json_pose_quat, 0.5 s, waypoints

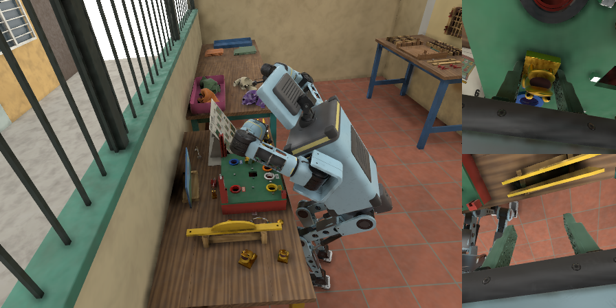R 402 -330 301, 0 0 -100, 34 -94 0, 66. L 447 -22 97, 29 11 -95, -35 94 0, 42. Base. Camera 63 1210 1065, 30 -75 -58, -94 -32 -8
{"right": {"position": [0.402, -0.330, 0.301], "rotation": [0.002, 0.985, 0.174, -0.002], "gripper": 0.066}, "left": {"position": [0.447, -0.022, 0.097], "rotation": [0.155, -0.175, 0.972, 0.027], "gripper": 0.042}, "base": [0.000, 0.000, 0.000]}

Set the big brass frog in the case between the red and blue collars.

{"left": {"position": [0.448, -0.022, 0.110], "rotation": [0.155, -0.175, 0.972, 0.028], "gripper": 0.057}}
